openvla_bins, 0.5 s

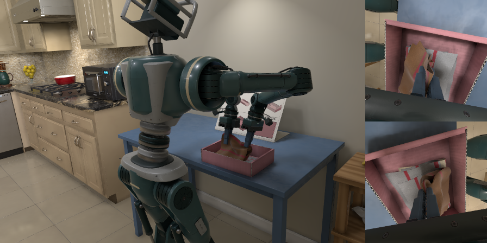R 299 106 1298, -21 96 19, -70 -1 -72, 4. L 216 99 1375, -12 99 10, 72 2 69, 5. Base. Camera 1374, -7 -96 -28

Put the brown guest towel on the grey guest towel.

144 146 147 123 125 134 0 140 142 142 121 127 135 10 128 128 128
